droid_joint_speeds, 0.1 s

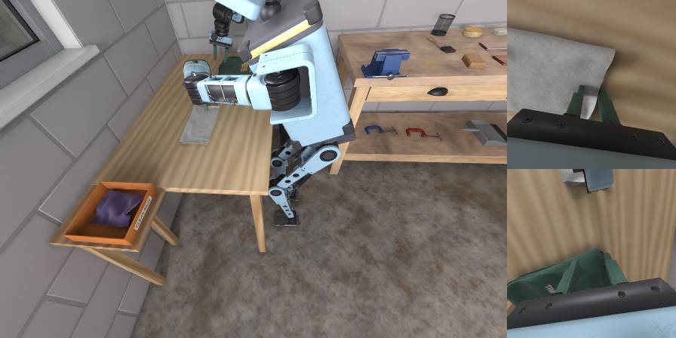R joints 141 76 -108 134 -94 82 -33, 407 -327 991, 25 1 -97, 97 1 25, 44. L joints 104 -17 -99 57 -101 81 76, 482 -148 814, 7 4 -100, 0 -100 -4, 26. Torso joints 415. Base. Camera 49 820 1481, 14 -62 -77, -99 -12 -8

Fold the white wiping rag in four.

[0.00, 0.00, 0.00, 0.00, 0.00, 0.00, 0.01, 0.59, 0.01, 0.06, 0.00, 0.10, -0.02, -0.03, 0.04, 0.78, 0.000, 0.000, 0.000, 0.00]
